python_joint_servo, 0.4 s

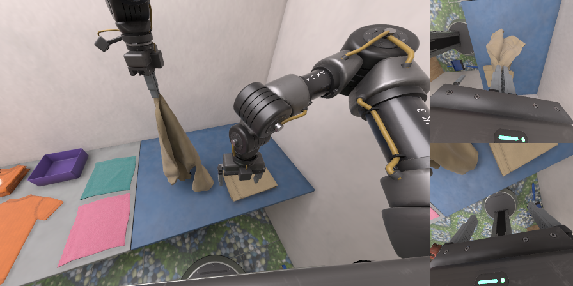R joints 109 15 -100 132 -74 10 -153, 373 -104 330, 0 0 -100, 0 -100 0, 110. L joints 138 5 -130 74 -73 54 55, 570 150 554, 0 0 -100, 100 -8 0, 3. Torso joints 870. Base. Camera 131 -6 767, 70 -5 -72, -7 -100 0
right.servo_j([1.908, 0.260, -1.750, 2.310, -1.284, 0.181, -2.665])
right.gripper.move(0.110)
left.servo_j([2.403, 0.095, -2.270, 1.300, -1.279, 0.941, 0.958])
left.gripper.move(0.003)
torso.move(0.870)
base.move(0.000, 0.000, 0.000)

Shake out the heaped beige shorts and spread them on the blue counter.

right.servo_j([1.905, 0.259, -1.752, 2.310, -1.284, 0.176, -2.666])
left.servo_j([2.401, 0.098, -2.265, 1.302, -1.281, 0.936, 0.960])
left.gripper.move(0.001)
torso.move(0.911)
